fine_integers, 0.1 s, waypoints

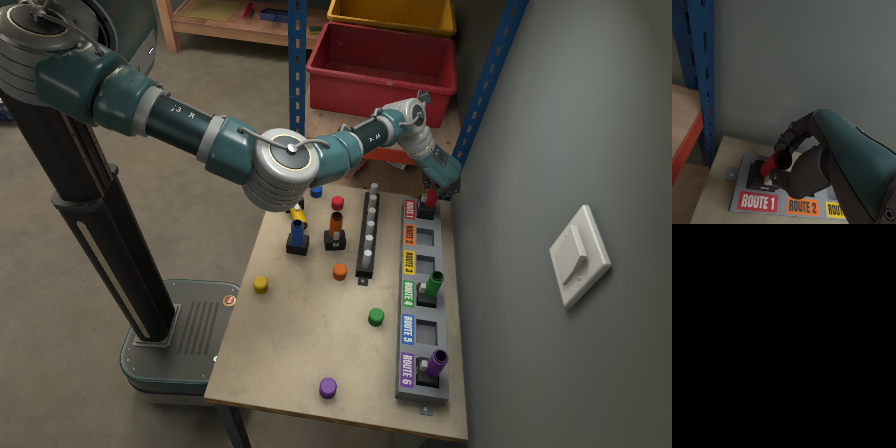R 707 34 128, 7 19 -98, 93 -36 0, 19, tips 15 28 124, 23 62 125, 6 63 125, -10 43 56, -22 42 51. Base. Camera 442 -678 786, 4 66 -75, 100 2 7
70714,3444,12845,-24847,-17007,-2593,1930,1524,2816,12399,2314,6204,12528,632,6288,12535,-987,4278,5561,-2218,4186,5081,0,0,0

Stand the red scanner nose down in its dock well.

70709,3449,12907,-24846,-17008,-2589,432,1735,5443,11416,2190,4971,12057,534,4882,11926,-994,4295,5526,-2147,4098,5083,-83,12,-1
